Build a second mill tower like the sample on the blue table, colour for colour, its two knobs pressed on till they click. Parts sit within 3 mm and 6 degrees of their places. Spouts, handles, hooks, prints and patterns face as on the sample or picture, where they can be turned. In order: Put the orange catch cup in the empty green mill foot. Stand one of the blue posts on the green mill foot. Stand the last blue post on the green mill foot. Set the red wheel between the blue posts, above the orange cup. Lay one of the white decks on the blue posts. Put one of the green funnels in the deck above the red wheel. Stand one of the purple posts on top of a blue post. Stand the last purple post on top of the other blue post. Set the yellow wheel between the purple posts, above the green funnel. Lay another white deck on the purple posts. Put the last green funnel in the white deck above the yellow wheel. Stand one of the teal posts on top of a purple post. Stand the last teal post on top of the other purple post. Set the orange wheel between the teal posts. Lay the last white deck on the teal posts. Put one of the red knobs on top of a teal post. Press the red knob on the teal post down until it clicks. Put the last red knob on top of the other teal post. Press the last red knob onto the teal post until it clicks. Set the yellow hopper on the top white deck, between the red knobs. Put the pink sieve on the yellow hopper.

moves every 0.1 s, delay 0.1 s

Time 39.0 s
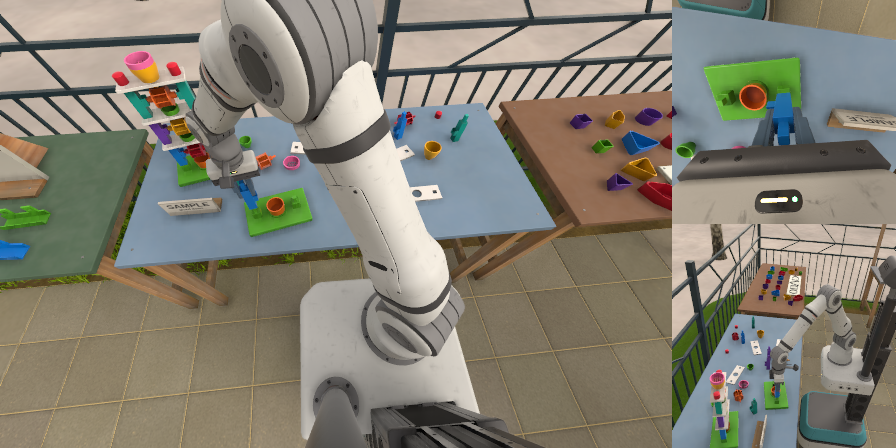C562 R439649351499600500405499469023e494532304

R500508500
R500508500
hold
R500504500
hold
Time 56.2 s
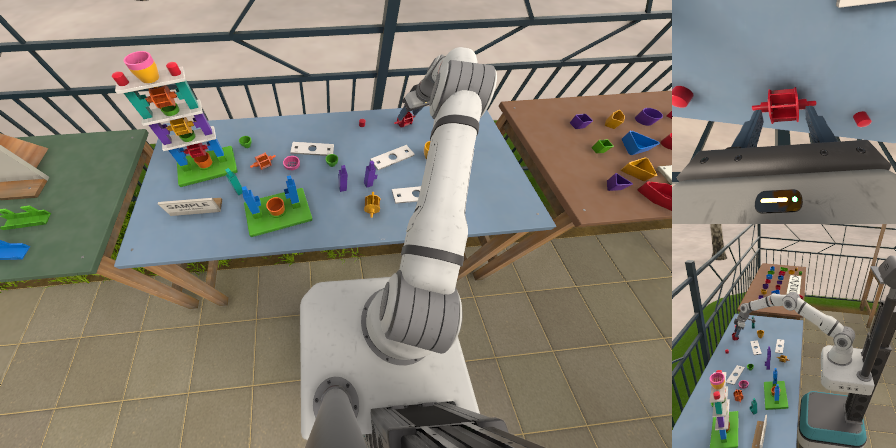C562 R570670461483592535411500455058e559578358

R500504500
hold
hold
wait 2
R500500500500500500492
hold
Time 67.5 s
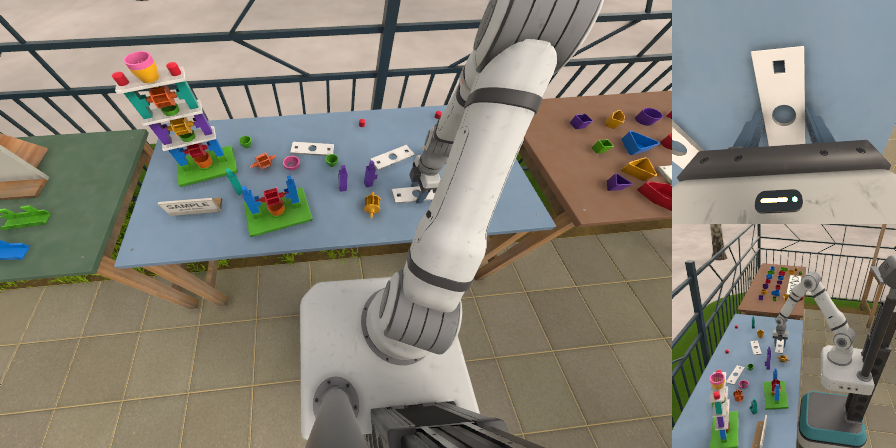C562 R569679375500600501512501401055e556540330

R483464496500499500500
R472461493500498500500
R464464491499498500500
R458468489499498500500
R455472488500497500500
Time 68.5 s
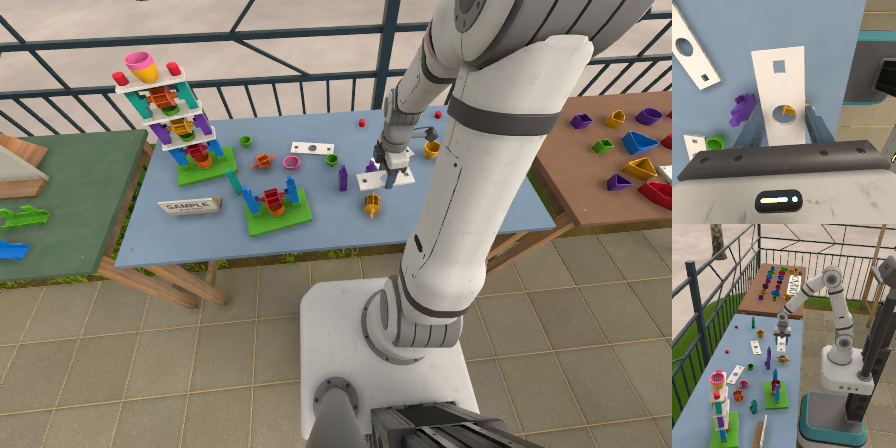C562 R534649365501600501519501402055e536522302

R451480488499497500500
R450480488500497500500
R450480488500497501500
R450480488500497501500
R450481488
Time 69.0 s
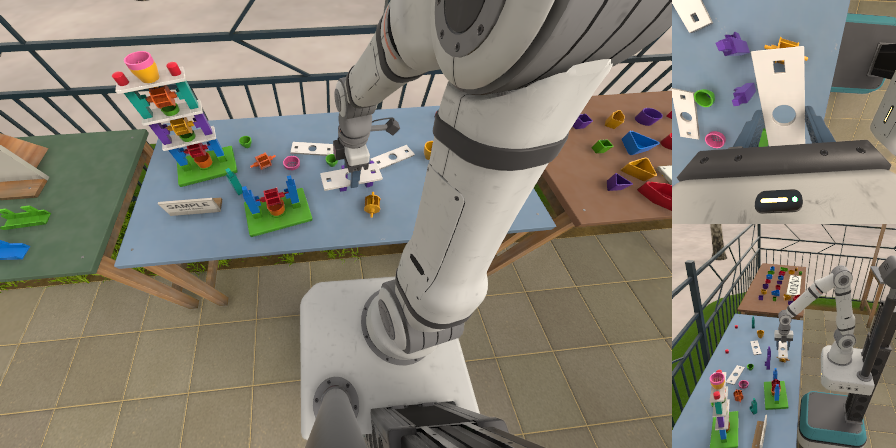C562 R509638358501600501524501403055e529519291

R449482487500498501500
R449483488499497501500
R449484488499497501500
R448486488500497501500
R448490487
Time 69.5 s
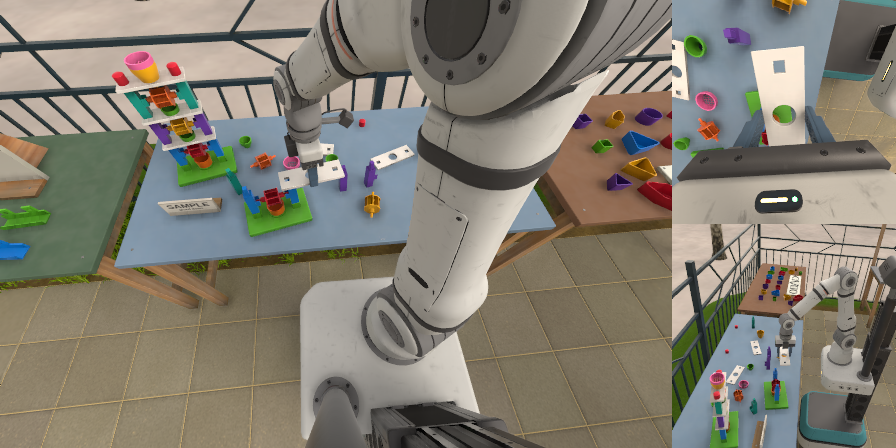C562 R482629351500600500528500404055e524518286

R449495488500498500500
R456506490
R467514492
R481517496
R492515498
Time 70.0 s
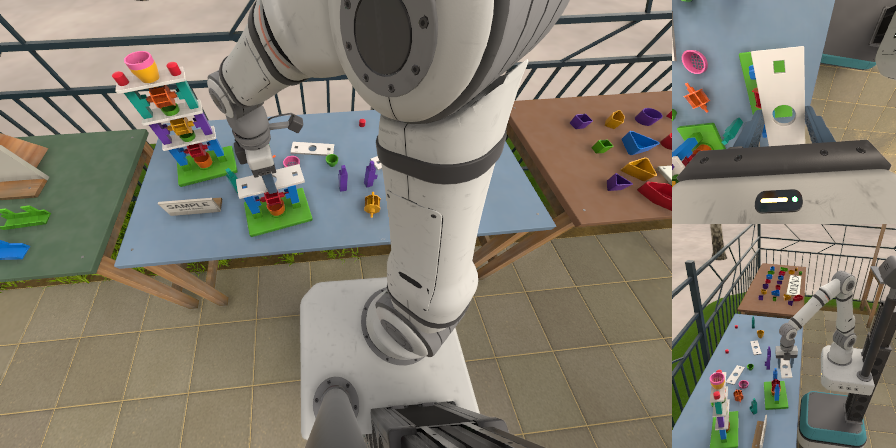C562 R459629345500600501531501405055e515520289

R498509500
hold
hold
hold
R498502507
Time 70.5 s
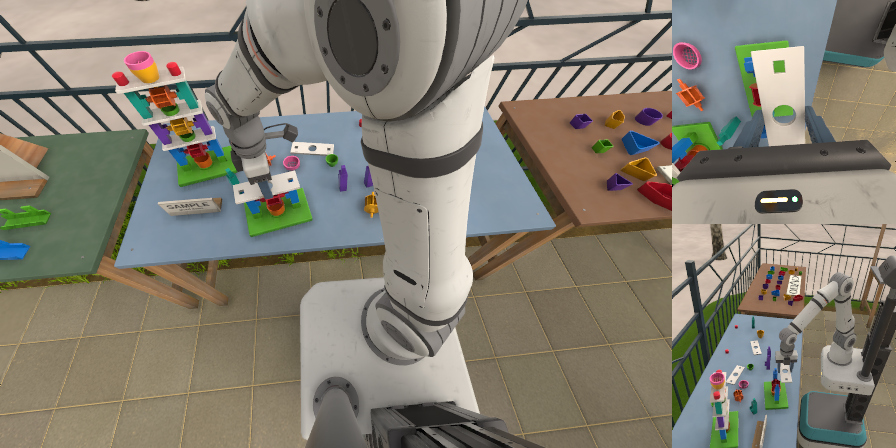C562 R457633345500600501531501405055e512522291

R495506515
R493511522500499500500
R492513525
R495514519
R497514510
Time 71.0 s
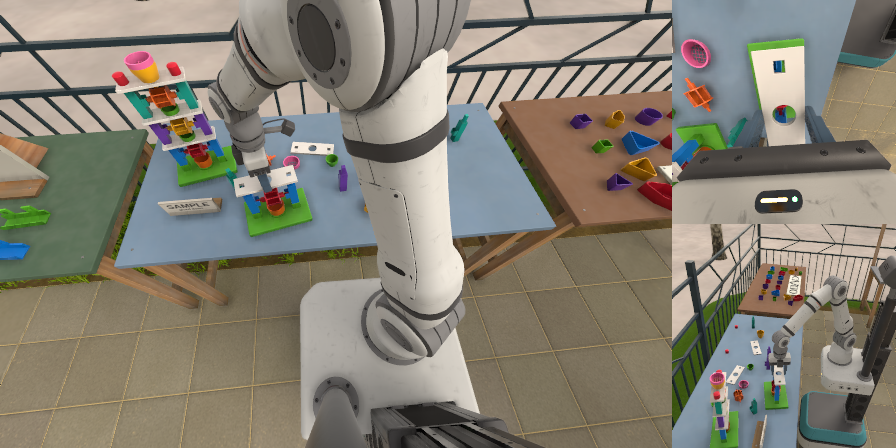C562 R454637354500600500532500405055e507525298

R499512503
R500511500
R500511500
R500511500
R500510500
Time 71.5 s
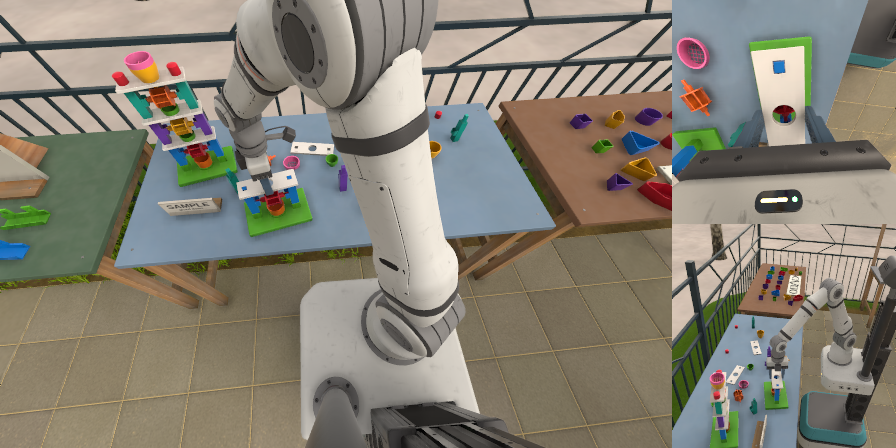C562 R454644356500600501532501405055e504527302

R500509500
R500506500
hold
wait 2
R500500500500500500513
hold
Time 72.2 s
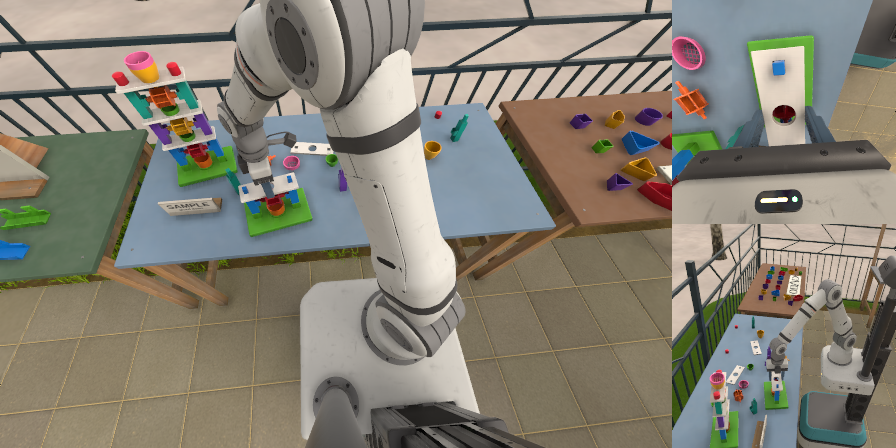C562 R453647356500600501532501405055e502529304

hold
hold
hold
hold
R501495500
R501487501500501500500
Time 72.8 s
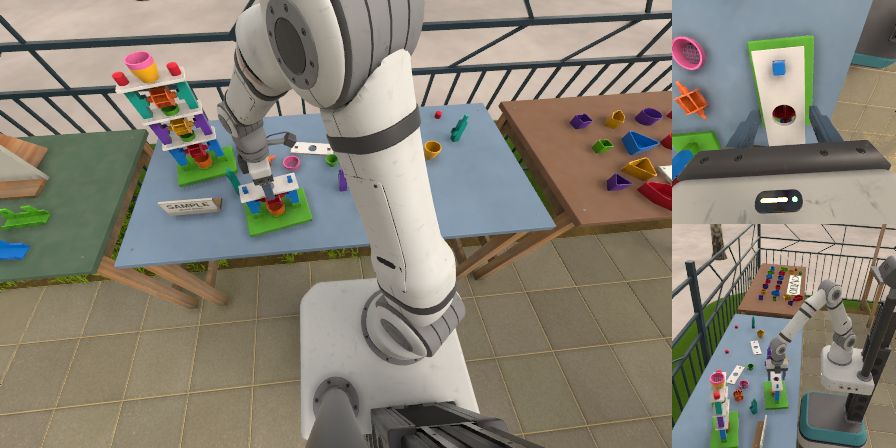C562 R453647356500600501532501405068e502529304

R502479506500503500496
R504474515500507500500
R509478528500511500500
R514488539499516500500
R518498545499518500500
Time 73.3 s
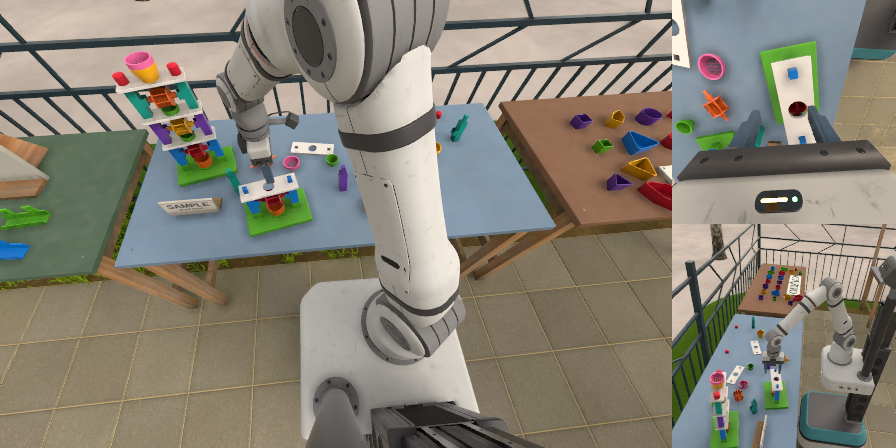C562 R456637364500600501520501402064e506527303

R521505546500519500500
R524510544501519500500
R527513542501519500500
R530514539500519500500
R534514536500519500500
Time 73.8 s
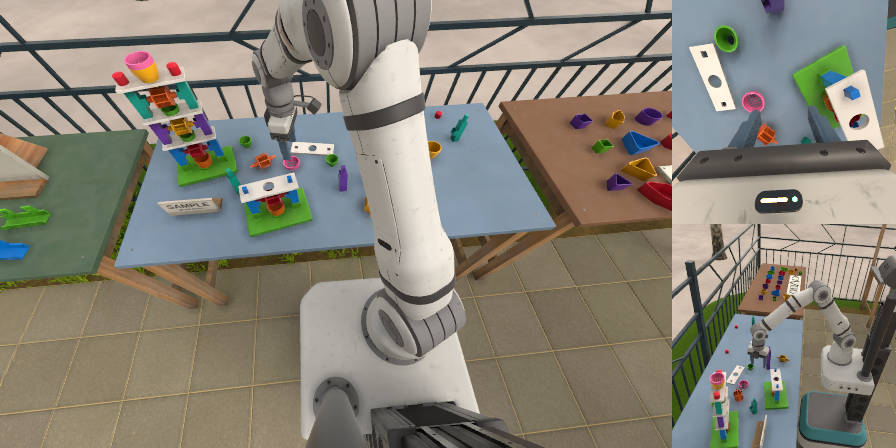C562 R468641387499600500485500401064e508533317

R536515532501518500500
R538517529501518500500
R538521526501519500500
R538526523500519500500
R532530518500516500500
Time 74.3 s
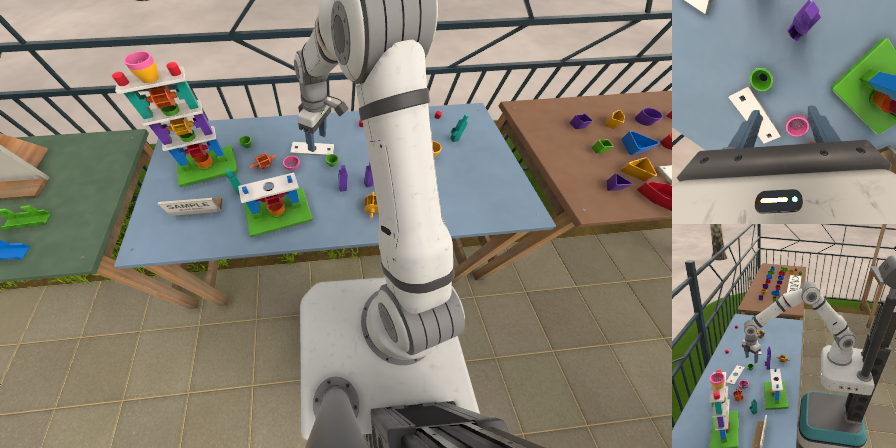C562 R488650403499600500453500412064e514540329

R524533513500511500500
R515530508501507499500
R507523503
R502513500
hold
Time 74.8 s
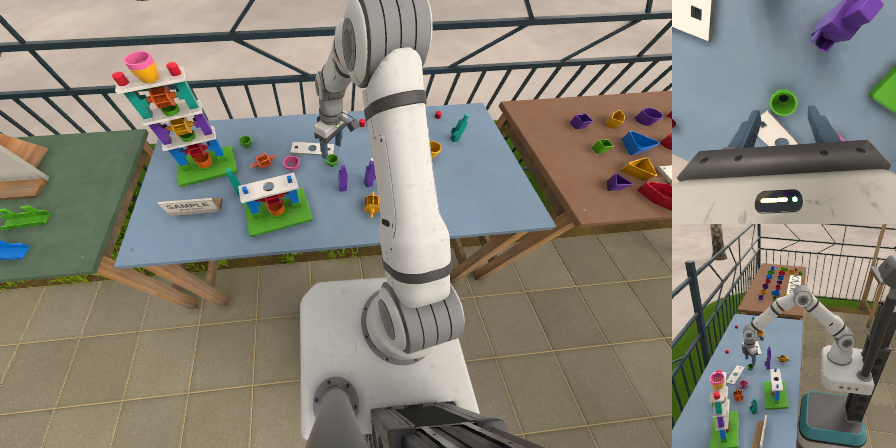C562 R497665408500600501440500420064e517547338

hold
hold
hold
R500505500
R500510500
R500516500
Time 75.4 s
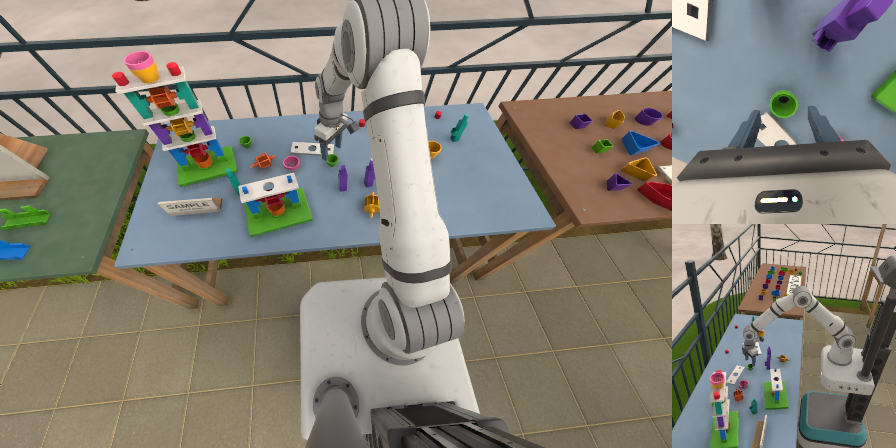C562 R497667408500600501440501420064e516548339

R500519500
R500517499
R500513500500500500475
R500508500
R500504500
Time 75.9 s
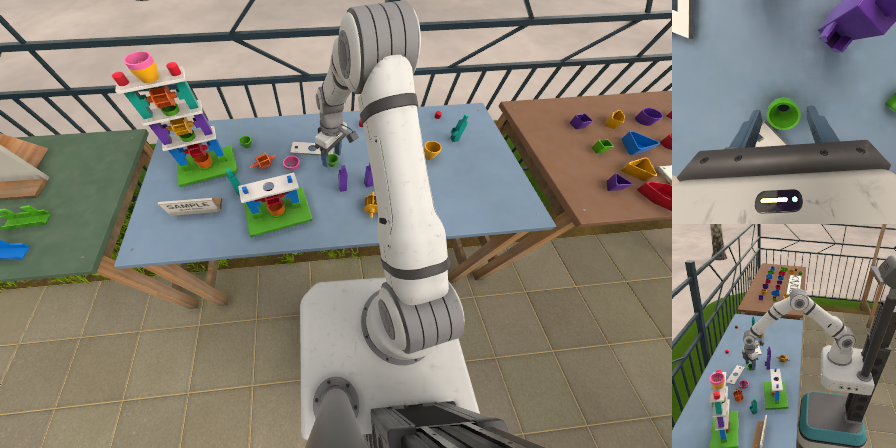C562 R497675408500600501440500420057e515552342

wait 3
R500500500500500500492
hold
hold
R500491500
R498481498
R487470493500503500500
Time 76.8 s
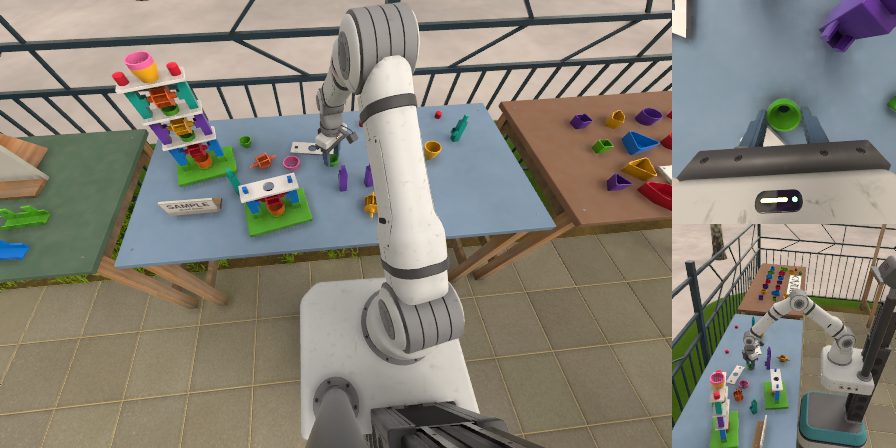C562 R497675408500600501440500420045e515552342

R475465487500506500500
R466464481500509500500
R462466477499511500500
R460468473499512500500
R460470469499512500500
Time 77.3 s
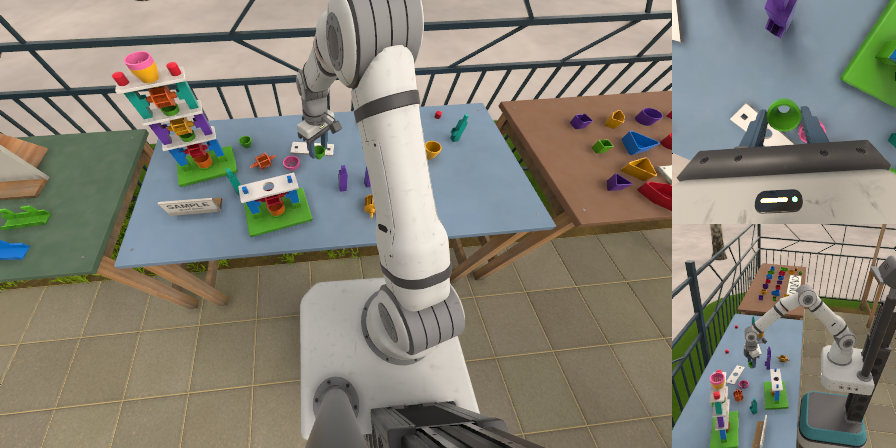C562 R484658401500600501431501428045e511543331

R463471466500512501500
R466471464500512501500
R469472460500512500500
R472472457499512500500
R475473454499512500500
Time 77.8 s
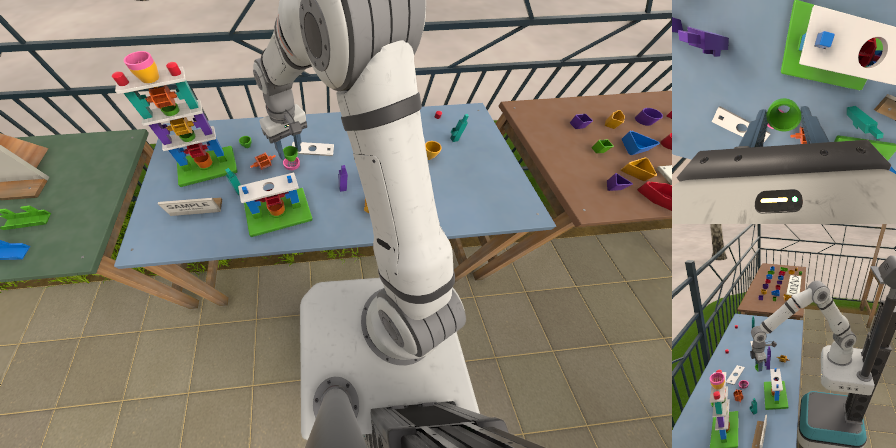C562 R465642382500600501417500445045e507533316

R479476454499511500500
R482483456500509500500
R486490461500506501500
R492500473
R497507486
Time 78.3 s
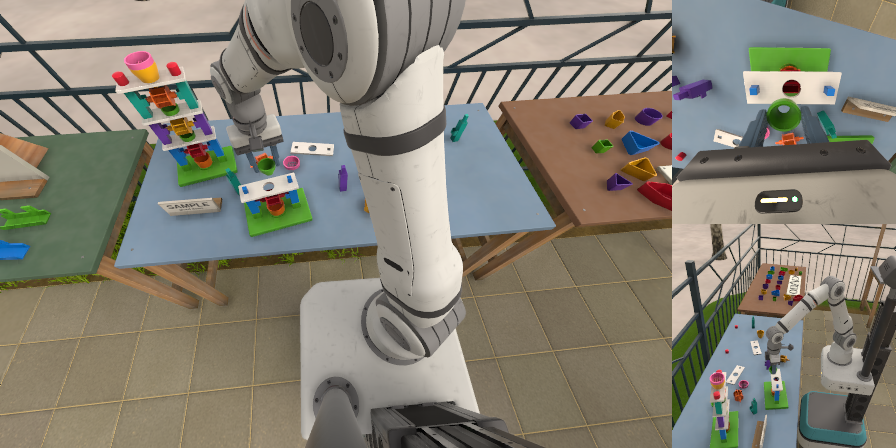C562 R454632359499600501408500460045e508525300

R499507495499500500500
hold
hold
hold
R500507501
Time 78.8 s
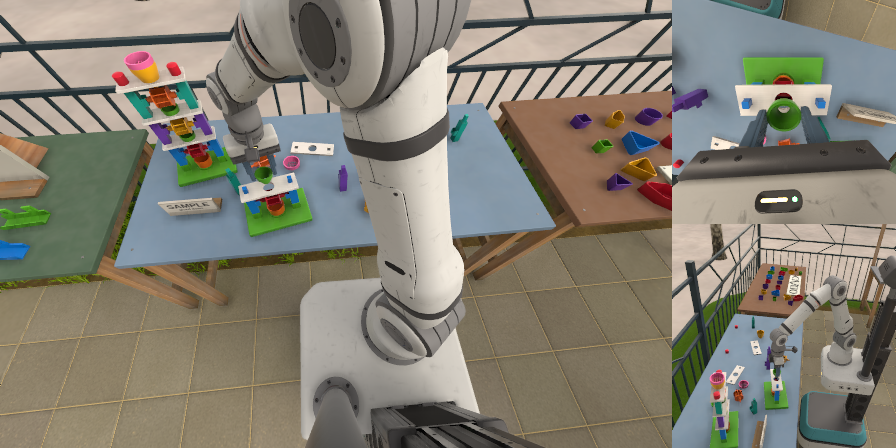C562 R454634356499600500408499461045e508525298

R500514501
R500517501
R500516500
R500514499
R500512500
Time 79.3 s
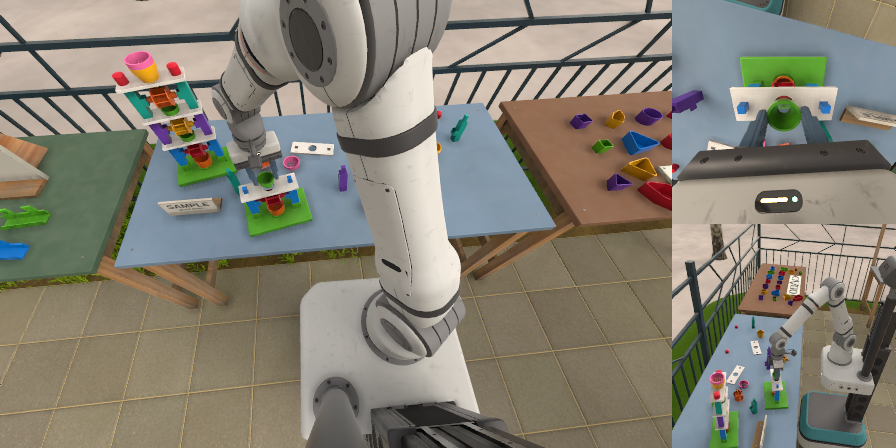C562 R453640356499600500408499460045e505527301

R500510500
R500509500
R500505500
hold
hold
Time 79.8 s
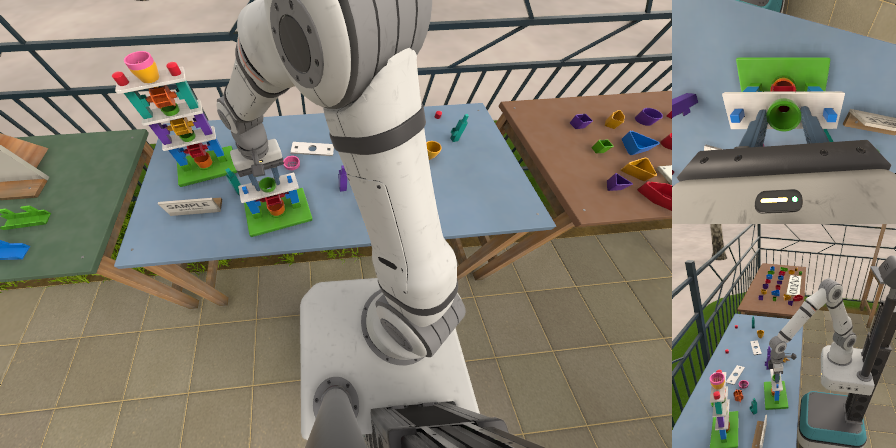C562 R453645356499600500408499460045e503528303

R500500500500500500513
hold
hold
hold
hold
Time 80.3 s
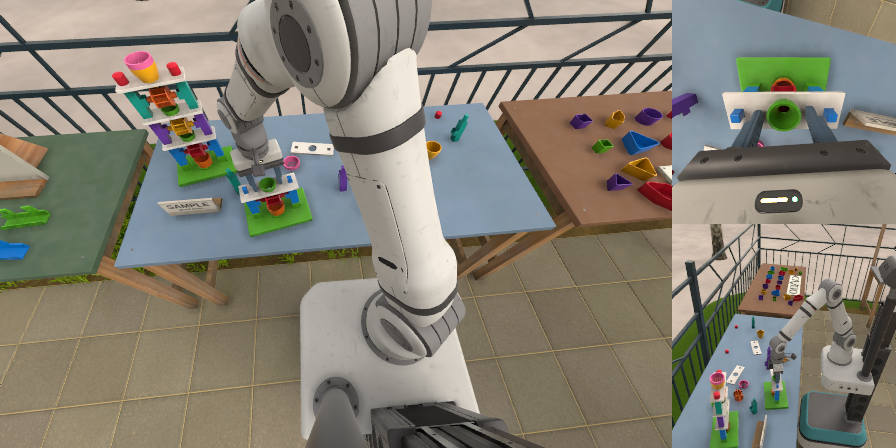C562 R453645356499600500408499460058e503528303

hold
R501495500
R502488501
R510481505500501500484
R523478511500502500500
R536480516500503500500
R545485520500504500500
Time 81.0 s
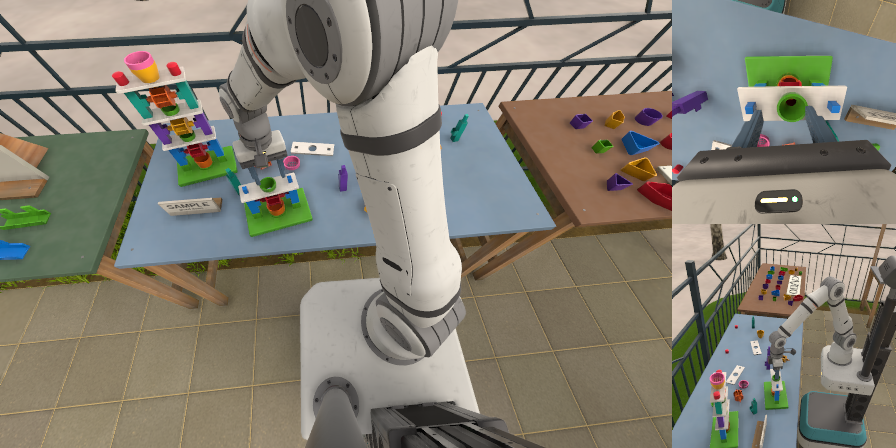C562 R458639358499600500408499462053e508526301

R548489522500504499500
R550492523500504499500
R550494522500504499500
R550496522500504499500
R549500523501504499500
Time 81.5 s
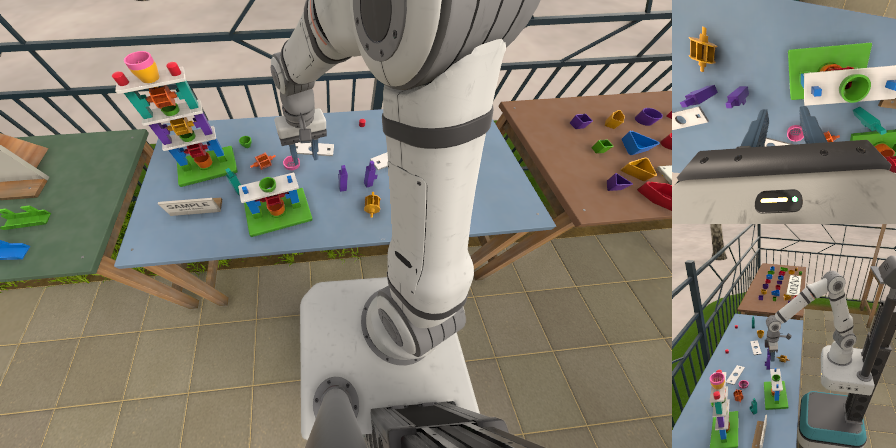C562 R483633370499600500405499469042e519523301

R548507523501505500500
R540516518500504500500
R528526513500503499500
R516527508
R507522503
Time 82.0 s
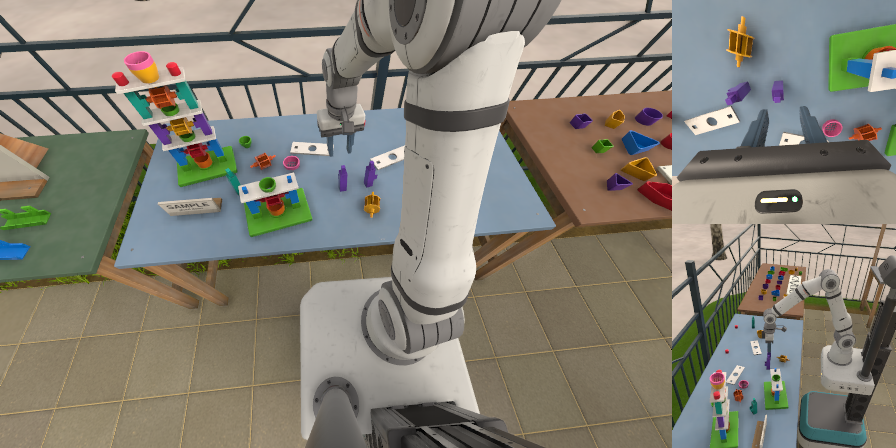C562 R504639380499600501403500475042e525525308

R502513500
hold
hold
hold
R500500500
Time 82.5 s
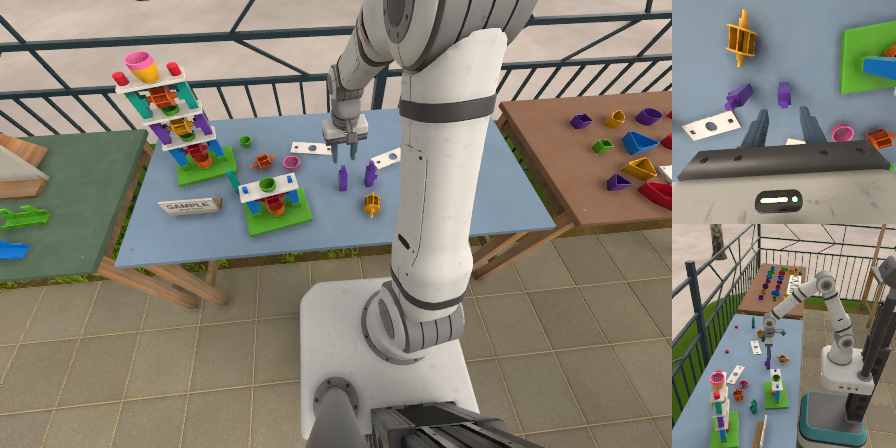C562 R506645381500600501403500476042e525527312

R500501500
R500508500
R500516500
R500524500
R500528500
R500530499
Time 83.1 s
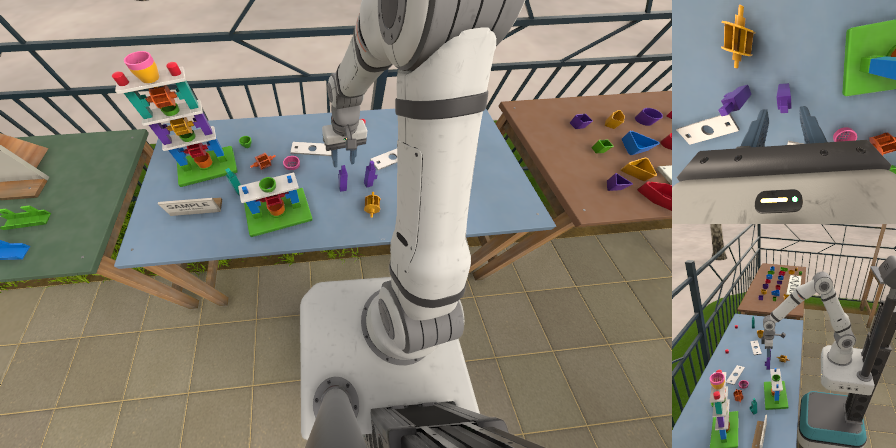C562 R506651381500600501403500476042e524529315

R500529499
R500525500
R500520500500500501472
R500512500
R500505500
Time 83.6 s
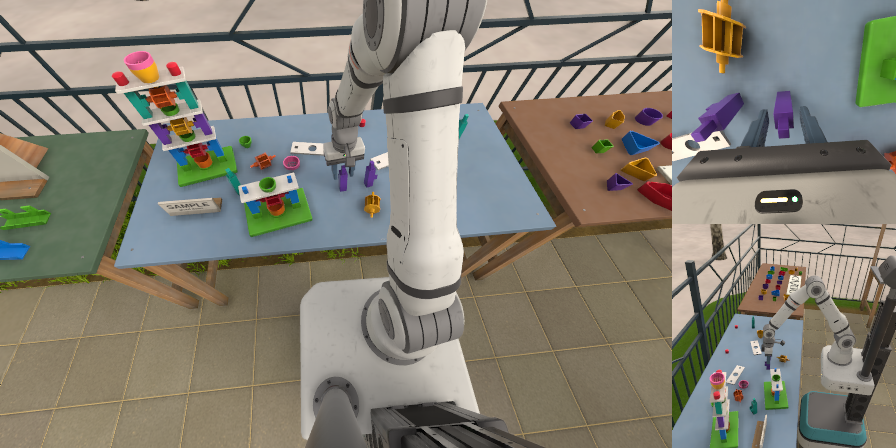C562 R506665381500600501403500476042e522534324

R500501500
hold
hold
hold
hold
R500491500
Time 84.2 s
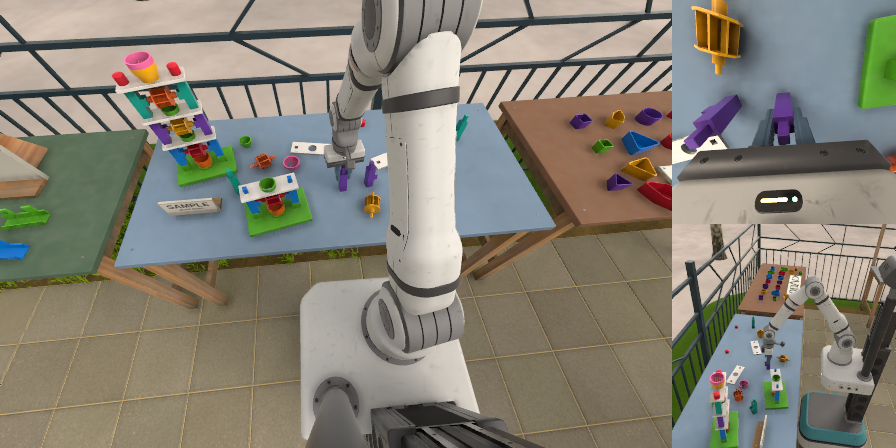C562 R506666381499600501403499476023e522535325

R500482499500498500500
R498473499500493500500
R496470498500487500500
R494471497500483500500
R492475496500481500500
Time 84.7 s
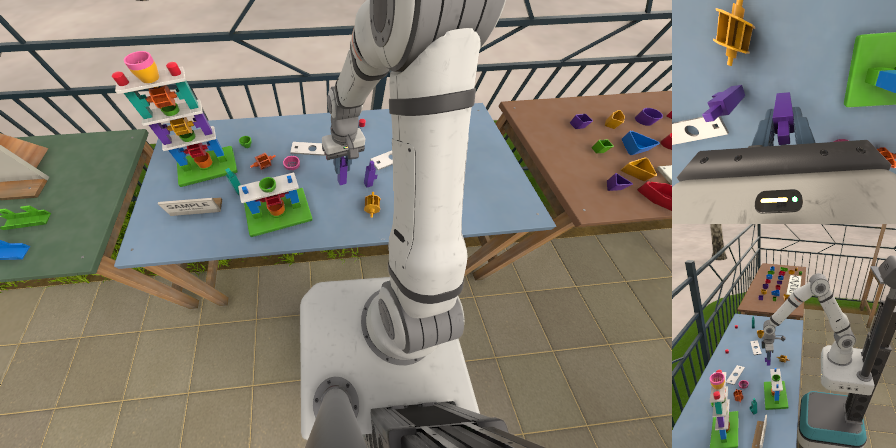C562 R505655380499600501407500463023e523531318

R490478495500480500500
R489479495500480499500
R488479494500480500500
R486481493500480500500
R486482492500481500500
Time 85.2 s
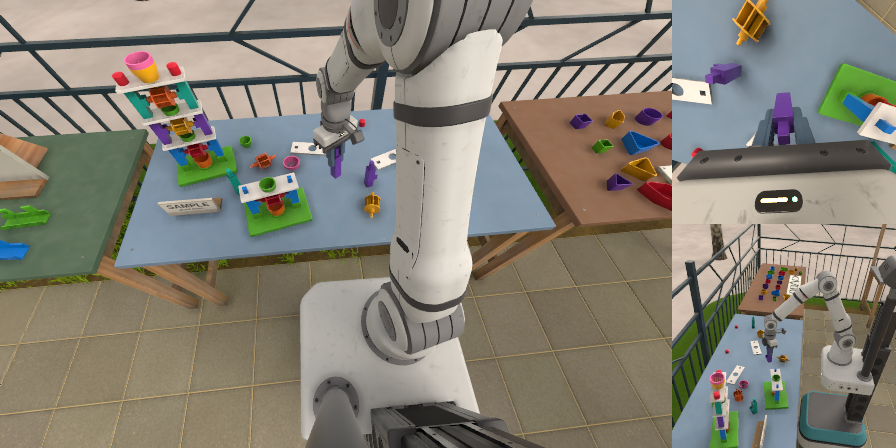C562 R500644377500600501426500433023e523526310

R485482492500481500500
R484483492500480500500
R484484492500480500500
R484484492500480500500
R484483491500481500500
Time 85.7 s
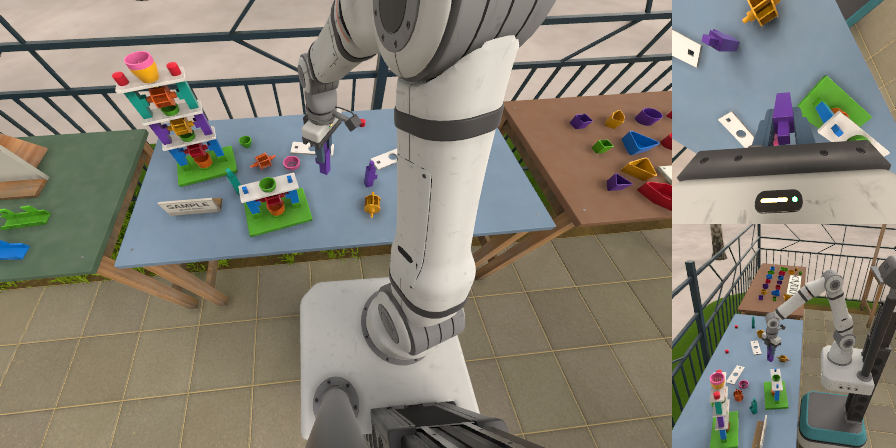C562 R492635373500600501455501411023e522523303

R483484491500481500500
R483484491500480500500
R483485492500480500500
R483484491500480500500
R483485491500480500500
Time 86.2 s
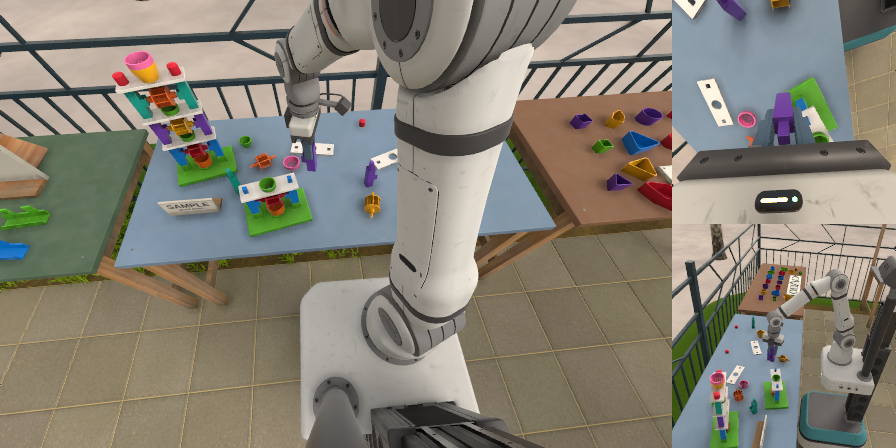C562 R483627368500600501489501401023e521521297

R483485491499481500500
R483486491499481500500
R482486491500481501500
R480489489500485501500
R480493489500489500500
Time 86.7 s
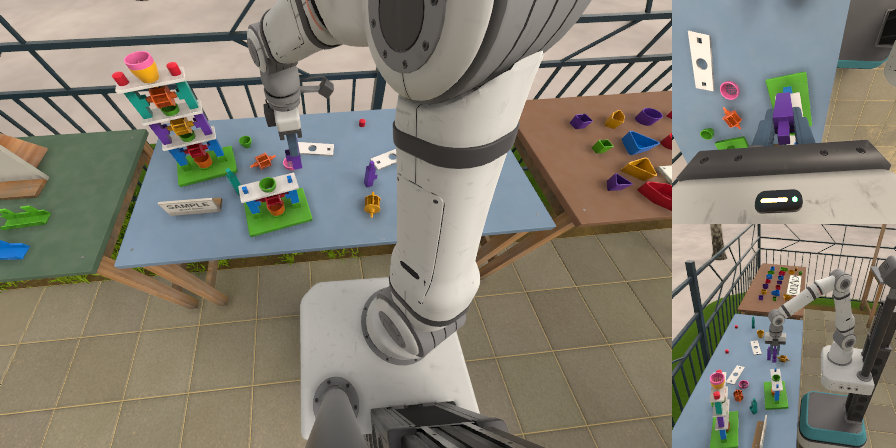C562 R474619363499600501524501403023e520520293

R485502493500494500500
R492508496
R497507498
R499502500500500500500
hold
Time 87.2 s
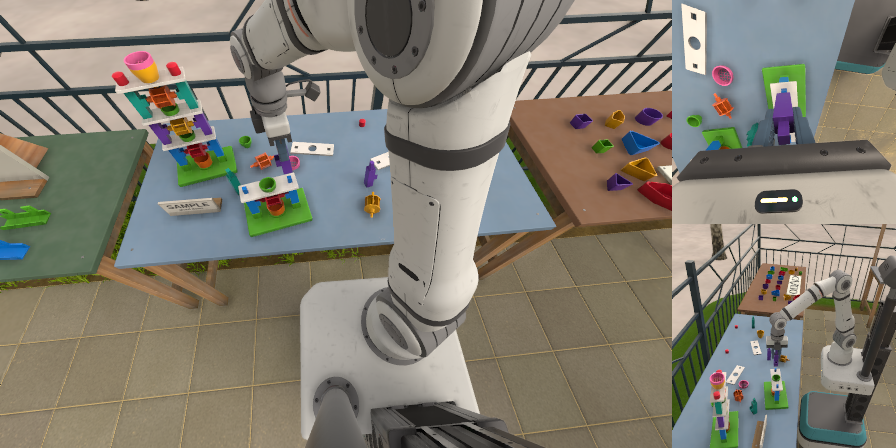C562 R468620360499600501531501405023e518521293

hold
R500506499
R500511499
R500514499
R500514500
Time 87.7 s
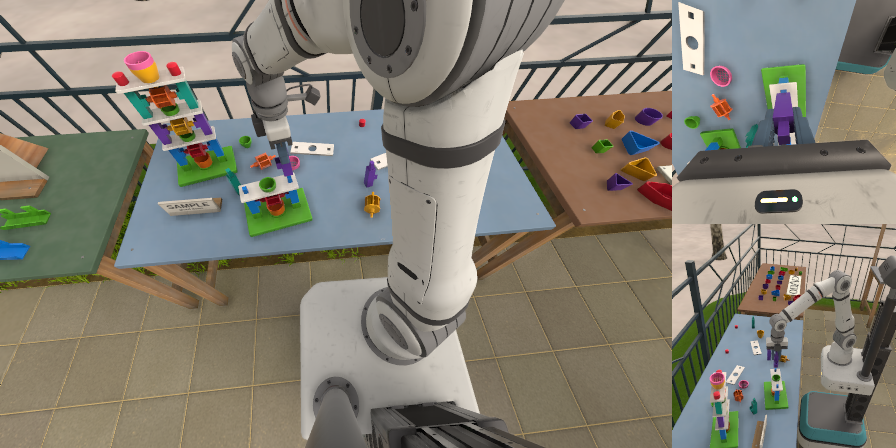C562 R468623360499600501531501405023e517521294

R500512500
R500510500
R501508500
R500508500
R500506500
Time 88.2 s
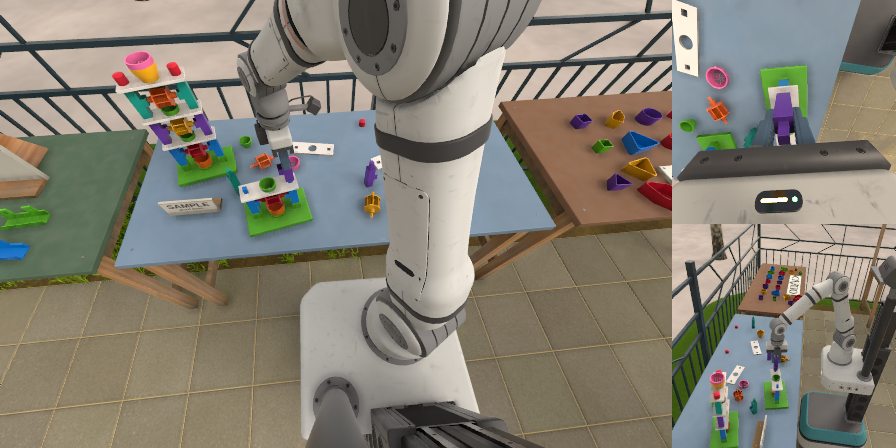C562 R468629360499600501531501405023e516522296

hold
hold
R500506500
R500509500
R500511500
R500510500
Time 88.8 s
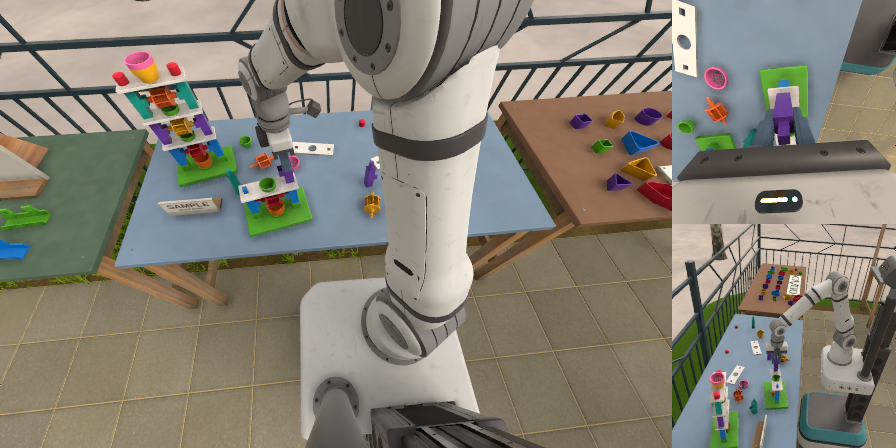C562 R468631361499600501531501405023e515522297

R500507500
R500507500
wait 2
R500504500
R500502500500500500513
R500501500
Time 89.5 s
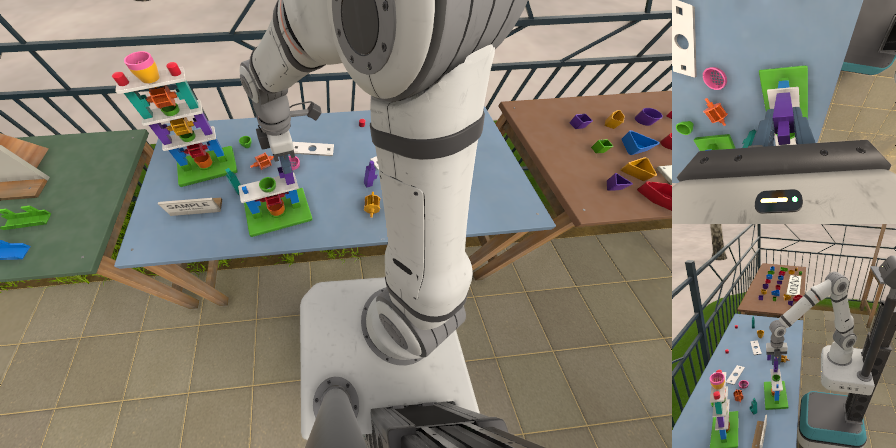C562 R468632360499600501531501405023e515523297

hold
hold
R500498500
R500492500
R500484500
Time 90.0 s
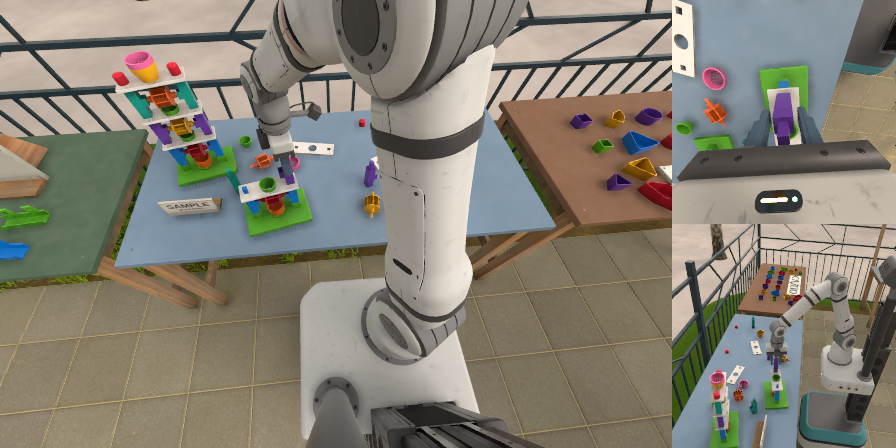C562 R468632360499600501531501405036e515523297

R500477500
R501474500
R502473500
R505474502500500500506
R515481506
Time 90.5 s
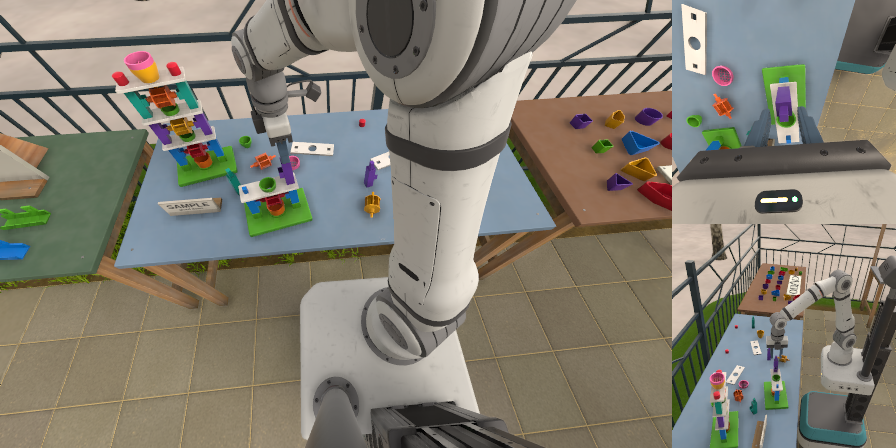C562 R469619360499600501531501405036e518521293

R528489511500499500500
R540500516500498500500
R546507519500498500500
R549512520500498499500
R549514520500498499500
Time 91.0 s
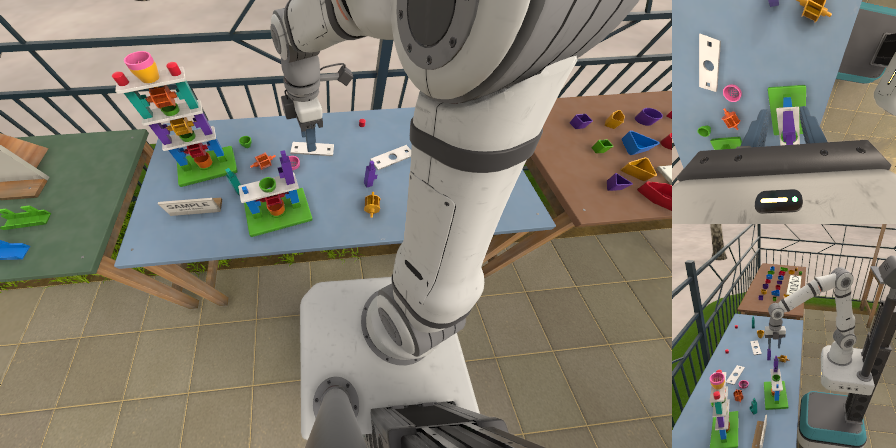C562 R487617368499600501533501406042e524519291

R549515520500498499500
R549516519500498500500
R549517519500498500500
R547520519500498499500
R544525518
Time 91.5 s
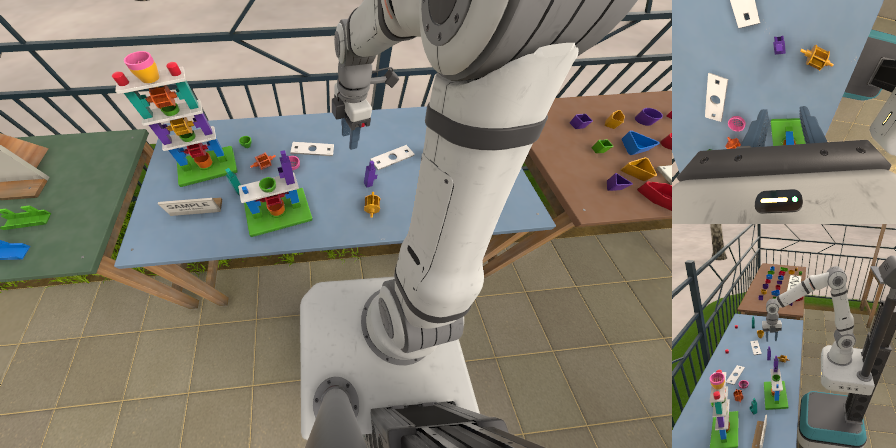C562 R512625378499600500537501407042e529521298

R540530516500498499500
R531533512
R520534509501499500500
R510528504
R504518501
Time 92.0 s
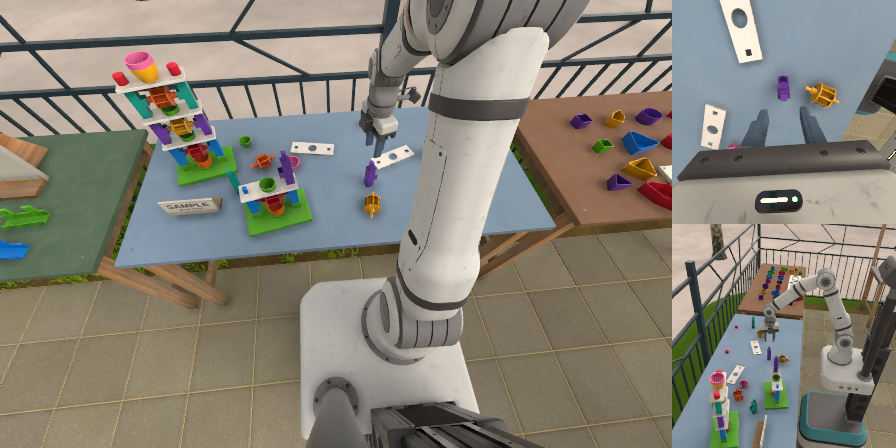C562 R528642385499600501539501408042e533525311

R501508500
hold
hold
hold
R500508500
R500517500500501499500
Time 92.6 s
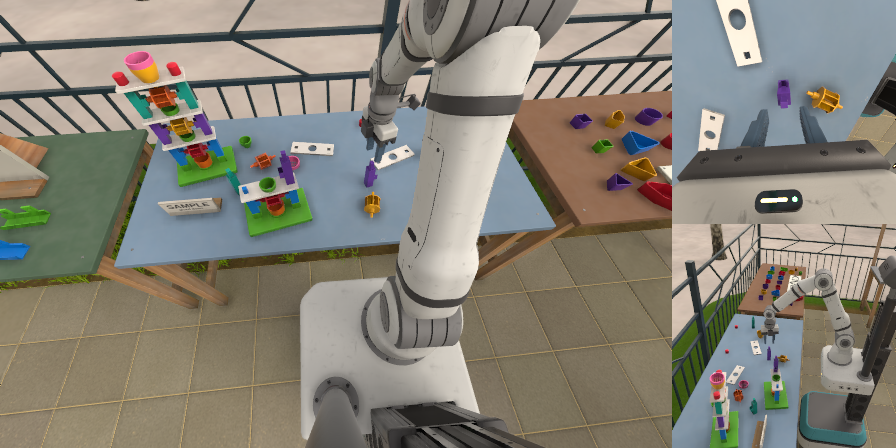C562 R529645385500600501539501408042e534527314

R500525500
R500528500
R500529500
R500528500
R500525499
